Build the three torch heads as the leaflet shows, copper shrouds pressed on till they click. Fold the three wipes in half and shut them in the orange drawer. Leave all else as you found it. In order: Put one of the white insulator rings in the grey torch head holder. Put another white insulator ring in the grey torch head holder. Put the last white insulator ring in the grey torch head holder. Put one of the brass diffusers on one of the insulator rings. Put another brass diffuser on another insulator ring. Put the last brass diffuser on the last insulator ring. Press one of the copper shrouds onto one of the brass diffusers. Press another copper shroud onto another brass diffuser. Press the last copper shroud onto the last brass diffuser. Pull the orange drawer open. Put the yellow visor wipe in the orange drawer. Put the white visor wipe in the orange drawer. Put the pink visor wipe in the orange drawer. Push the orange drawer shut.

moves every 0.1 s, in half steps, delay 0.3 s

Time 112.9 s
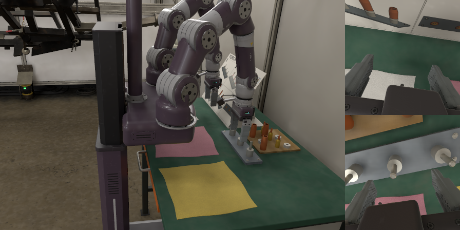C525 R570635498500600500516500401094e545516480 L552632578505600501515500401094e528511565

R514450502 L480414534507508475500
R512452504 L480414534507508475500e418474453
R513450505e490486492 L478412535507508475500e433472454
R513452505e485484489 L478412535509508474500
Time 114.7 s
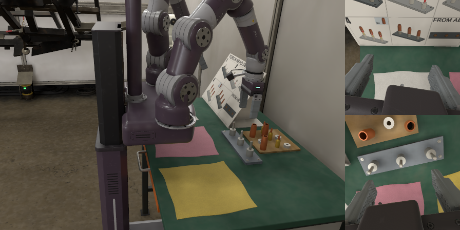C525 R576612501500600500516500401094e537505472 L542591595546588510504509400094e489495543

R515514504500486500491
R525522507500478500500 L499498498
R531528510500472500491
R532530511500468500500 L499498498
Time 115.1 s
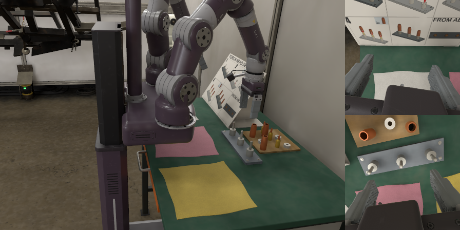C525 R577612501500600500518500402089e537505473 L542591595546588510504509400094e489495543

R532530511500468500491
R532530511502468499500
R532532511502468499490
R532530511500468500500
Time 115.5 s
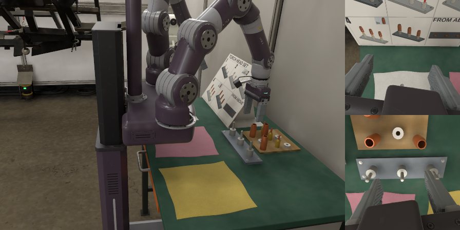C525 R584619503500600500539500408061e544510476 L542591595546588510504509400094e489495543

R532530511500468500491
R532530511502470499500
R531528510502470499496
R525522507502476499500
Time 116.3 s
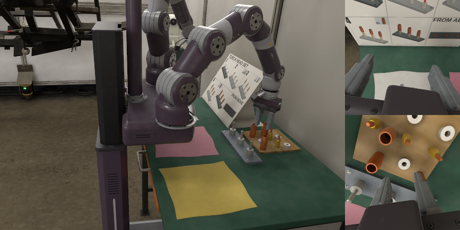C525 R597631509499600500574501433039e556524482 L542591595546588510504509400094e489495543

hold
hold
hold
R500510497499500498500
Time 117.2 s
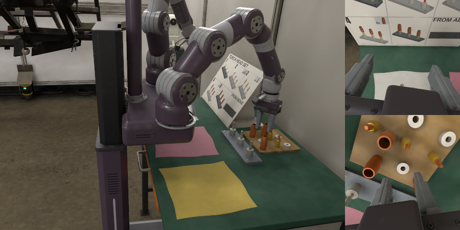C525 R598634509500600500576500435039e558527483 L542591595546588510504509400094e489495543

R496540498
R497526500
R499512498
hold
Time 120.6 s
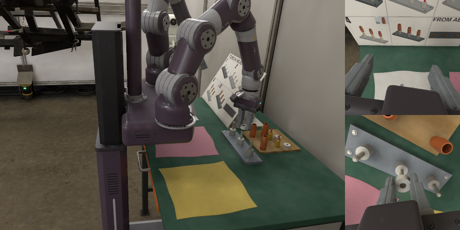C525 R575630502500600500576500435025e545514479 L542591595546588510504509400094e489495543

hold
R502502499
R502504499
R502506499
R499506498
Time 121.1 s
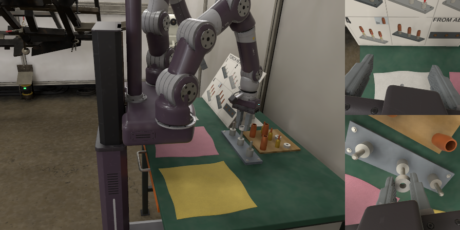C525 R574630502500600500576500435025e544514479 L542591595546588510504509400094e489495543

R499506498
R499506498
R499506498
R499506498
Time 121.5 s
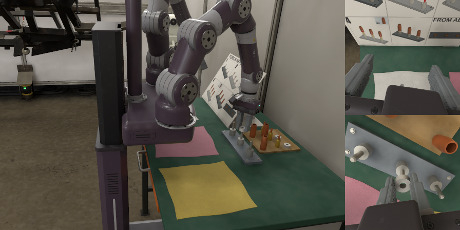C525 R574632502500600500576500434025e545515480 L542591595546588510504509400094e489495543

R499508498
R499510498
R499510498
R499510498
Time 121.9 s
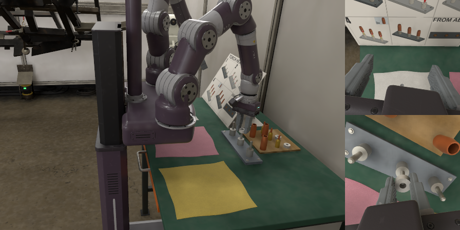C525 R574633502500600500576500435025e546516480 L542591595546588510504509400094e489495543

R499510498
R499510498
R499510498
R499510498
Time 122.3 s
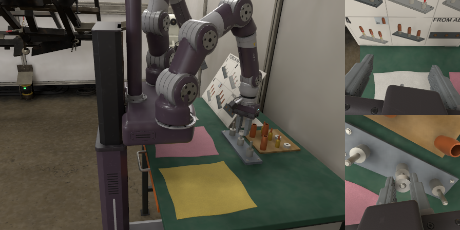C525 R574636502500600500576500435025e547518481 L542591595546588510504509400094e489495543

R499510498
R499510498
R499508498
R499508498
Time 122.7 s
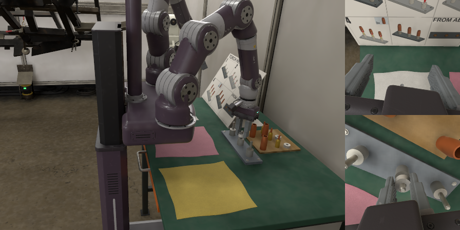C525 R574638502500600500576500435025e548519482 L542591595546588510504509400094e489495543

R499506498
R499504498
R499502498
hold
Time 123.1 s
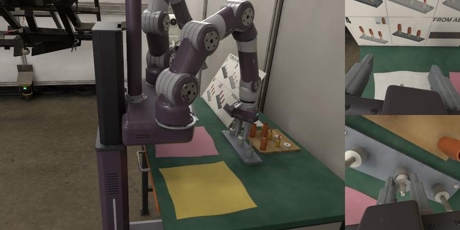C525 R574641502500600499576500435025e549521483 L542591595546588510504509400094e489495543

hold
R499500498500500500516
hold
hold
hold
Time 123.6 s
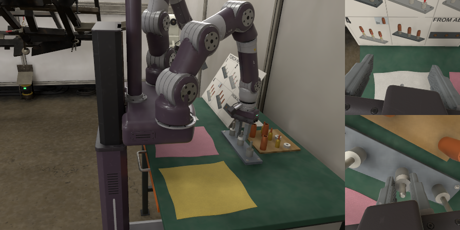C525 R574641502500600500576500435025e550522483 L542591595546588510504509400094e489495543

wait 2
R499478498
R500458500
R504440499502502499500
R513434498502504499500
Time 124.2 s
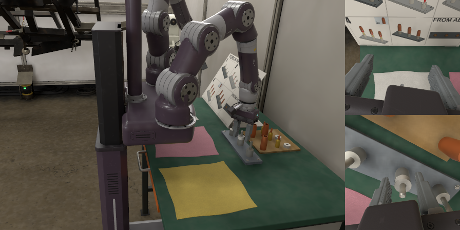C525 R574641501500600499576500435041e550522483 L542591595546588510504509400094e489495543

R537450496500512500500
R564476497498520501500
R582494499500524500500
R587500498500524500500
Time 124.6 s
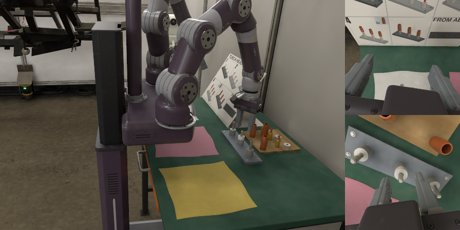C525 R577629502501600501574500433041e545515479 L542591595546588510504509400094e489495543

R587500495500524500500
R587498495500526500500
R585500496500526497500
R587502498500524497500
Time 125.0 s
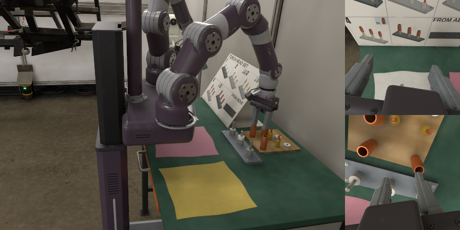C525 R594627501500600500562500421041e552518478 L542591595546588510504509400094e489495543

R584508497500522497500
R578514496499518498500
R559522497499510498500
R536524499500504497500
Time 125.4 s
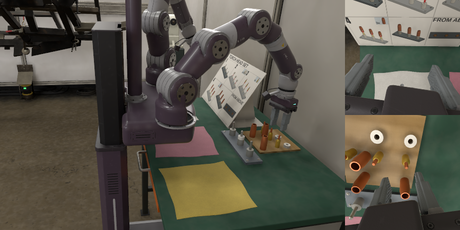C525 R612627501499600500547500411041e562527477 L542591595546588510504509400094e489495543

R516516499
hold
hold
hold
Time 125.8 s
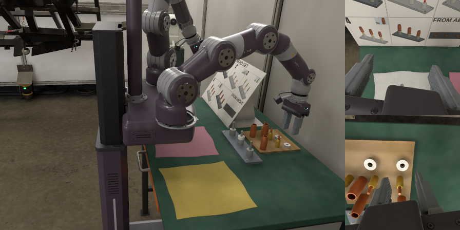C525 R623632501500600500540500408041e569537477 L542591595546588510504509400094e489495543

R497512500
R497524500501500502500
R498538501
R497548500
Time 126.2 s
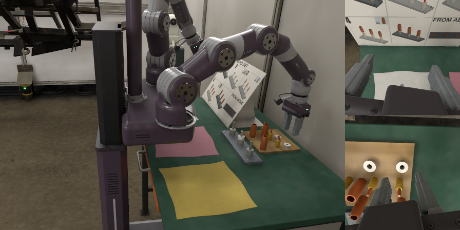C525 R623632501500600500540500409041e569538477 L542591595546588510504509400094e489495543

R497552500
R499550498
R499538498
R499526498
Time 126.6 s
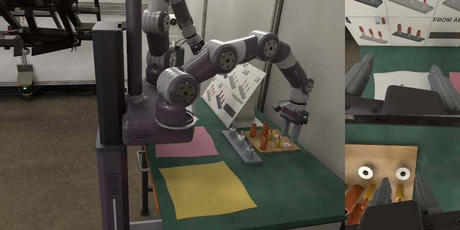C525 R623640501499600500540500409041e571543478 L542591595546588510504509400094e489495543

R499512498
hold
hold
hold
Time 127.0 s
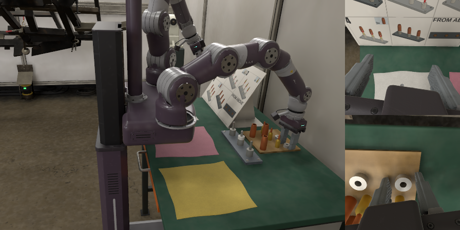C525 R623649501499600500540500409041e573549479 L542591595546588510504509400094e489495543

hold
R497498500500500500496
hold
R499498498500500500496
R499498498500500500496
R499498498500500500496
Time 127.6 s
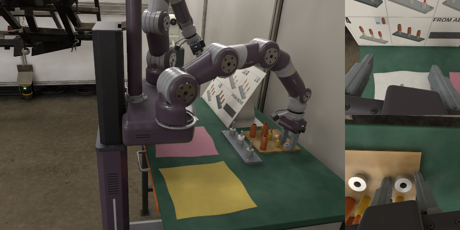C525 R623649501500600500540500409037e573549479 L542591595546588510504509400094e489495543

R499498498500500500496
R499498498500500500496
R497498500500500500496
R497498500502500499496
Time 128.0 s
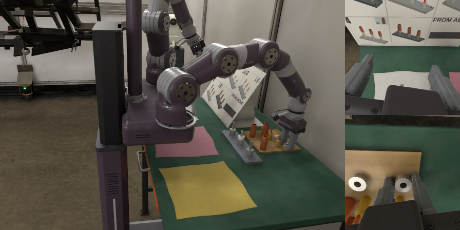C525 R623649501499600500540500409029e573549479 L542591595546588510504509400094e489495543

R499498498502500499496
hold
R499500498500500500496
hold
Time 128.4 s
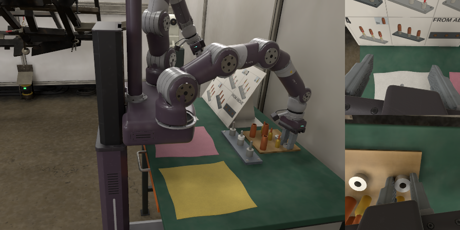C525 R623649501500600501540501409025e573549479 L542591595546588510504509400094e489495543

hold
R499480498
R499458498
R499434498499500498500
R496422498
R490420497
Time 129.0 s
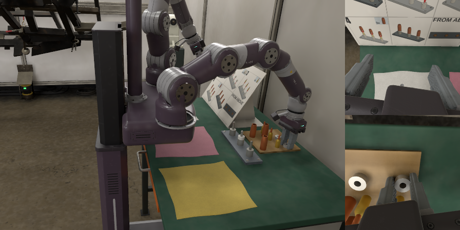C525 R623648501500600501540501409025e573548479 L542591595546588510504509400094e489495543

R483430493498498501500
R460454482
R438478470
R424494465
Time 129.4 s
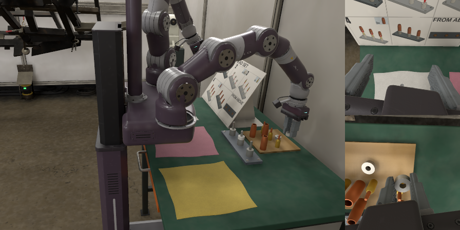C525 R622633501501600500540500409025e569538477 L542591595546588510504509400094e489495543

R420498463
R420498463
R420498463
R420500463
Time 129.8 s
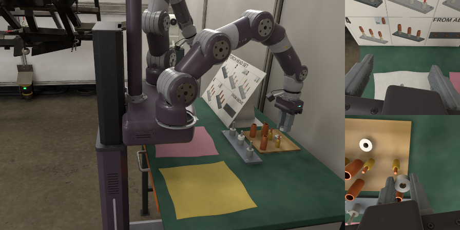C525 R612627496501600500541499409025e562526474 L542591595546588510504509400094e489495543

R420500463
R420500463
R424504465
R442512473
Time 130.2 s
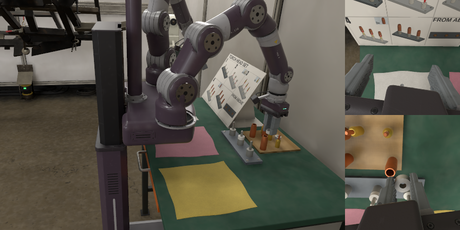C525 R595627488501600500541499409025e554517470 L542591595546588510504509400094e489495543

R461518483
R481512491
hold
hold
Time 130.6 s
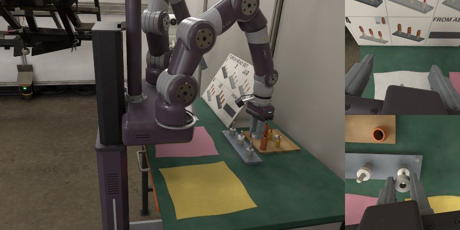C525 R581629482501600500541499409025e547512467 L542591595546588510504509400094e489495543

hold
R500500500
R500502500
R500504500
R500504500
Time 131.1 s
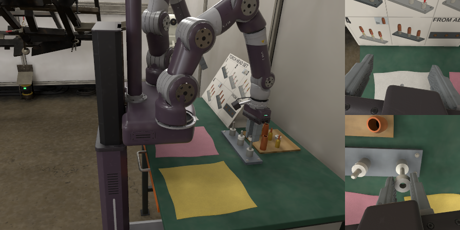C525 R578630480500600499541499409025e547512467 L542591595546588510504509400094e489495543

R500504500
R499506498
R499506498
R499506498
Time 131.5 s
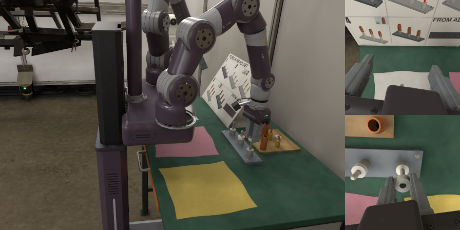C525 R579631481500600499541499409025e548513468 L542591595546588510504509400094e489495543

R499508498
R499510498
R499510498
R499510498
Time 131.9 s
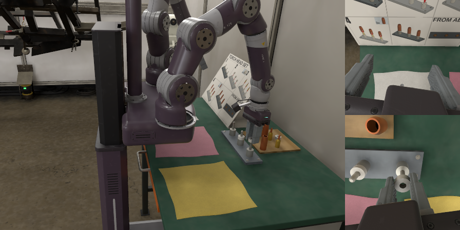C525 R579633481500600499541499409025e548514468 L542591595546588510504509400094e489495543

R499510498
R499510498
R497510500
R498510501
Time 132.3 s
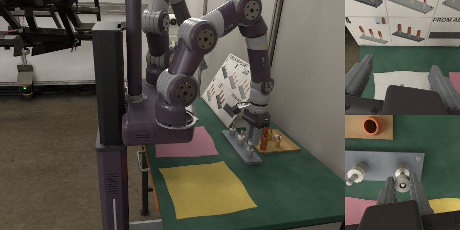C525 R579635481500600499541499409025e550516468 L542591595546588510504509400094e489495543

R500510500
R499510498e513504505 Le500500500
R499510498
R499508498
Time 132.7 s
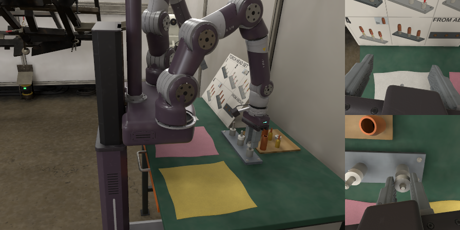C525 R579638481500600499541499409025e551517469 L542591595546588510504509400094e489495543

R500508500
R499506498
R499504498
R499502498
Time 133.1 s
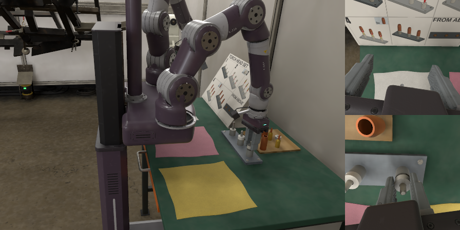C525 R579640481500600499541499409025e554518470 L542591595546588510504509400094e489495543

R497502500
hold
hold
R499500498
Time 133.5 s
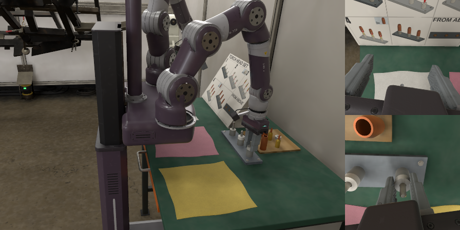C525 R579641481500600499541499409025e554519470 L542591595546588510504509400094e489495543

hold
R499500498500500500516
hold
hold
hold
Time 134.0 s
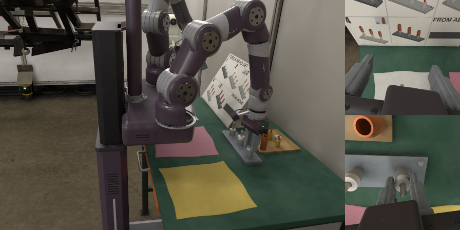C525 R579641481500600500541500409025e554520470 L542591595546588510504509400094e489495543

hold
hold
R499476498
R500452500
R506436505503502500500
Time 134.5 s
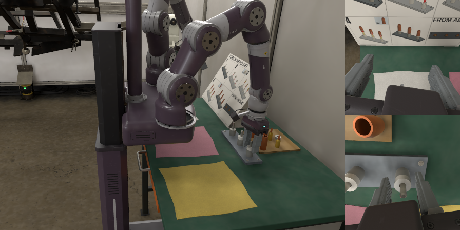C525 R579641481500600499541499409041e554520470 L542591595546588510504509400094e489495543

R515434514501504502500
R535454532500508500500
R558480552500512500500
R571496563500516500500
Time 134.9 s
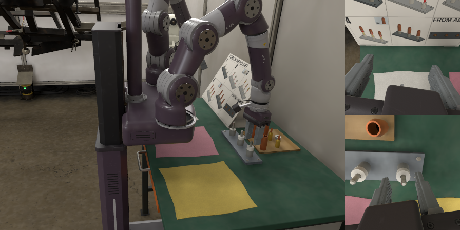C525 R580631481500600500540500409041e550514468 L542591595546588510504509400094e489495543

R573500566500516500500
R572500564500514500500
R572500564502514499500
R572500564502514499500
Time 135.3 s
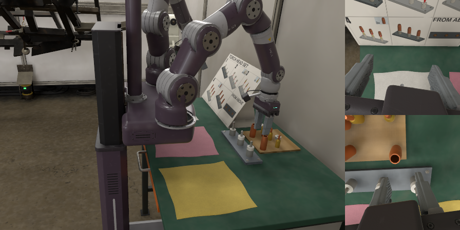C525 R592627493500600500532500405041e551515472 L542591595546588510504509400094e489495543

R572500564502514499500
R571506563502514499500
R565514557502512499500
R550522543
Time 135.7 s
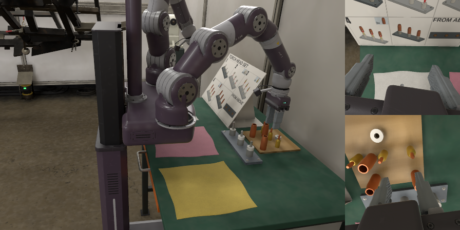C525 R607627506499600500522500402041e559525479 L542591595546588510504509401094e489495543

R531526527
R514518512
R502506503
R499500498500500497500
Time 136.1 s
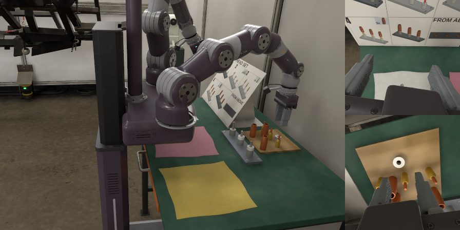C525 R619630517499600500516500401041e566539486 L542591595546588510504509400094e489495543

hold
hold
R499510498
R497524500
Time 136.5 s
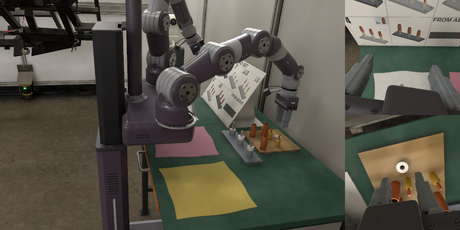C525 R620632518500600500516500401041e568542487 L542591595546588510504509400094e489495543

R496538498
R499546498
R499550498
R499550498
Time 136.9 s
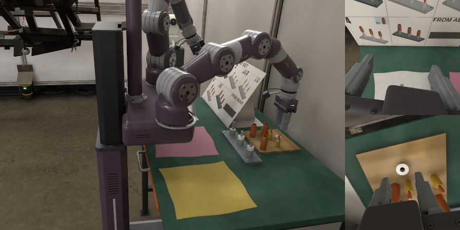C525 R620636519500600500516500401041e568544487 L542591595546588510504509400094e489495543

R498540497
R499526498
R499512498
hold
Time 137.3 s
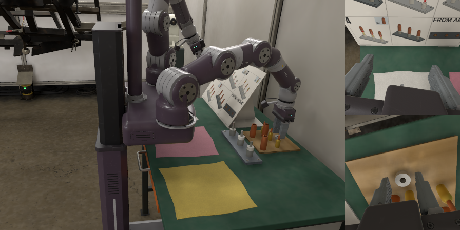C525 R620646519500600500516500401041e570551488 L542591595546588510504509400094e489495543

hold
hold
hold
R499498498500500500496
hold
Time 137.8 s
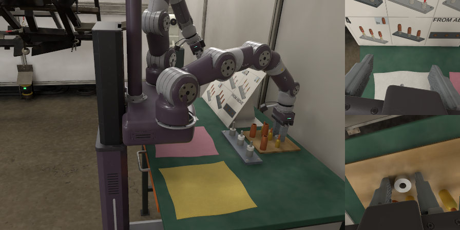C525 R620649518500600500516500401041e570553489 L542591595546588510504509400094e489495543

R499498498500500500496
hold
R499498498502500499496
hold
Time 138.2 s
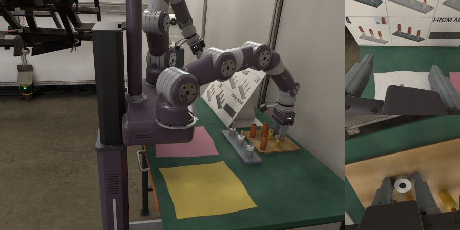C525 R620649518500600500516500401033e570554489 L542591595546588510504509400094e489495543

R499498498500500500496
hold
R497498500500500500496
hold
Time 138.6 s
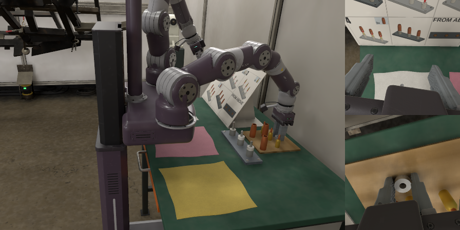C525 R620649518500600500516500401026e570553488 L542591595546588510504509400094e489495543

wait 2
R498478497
R498456497
R499434498
R499422498
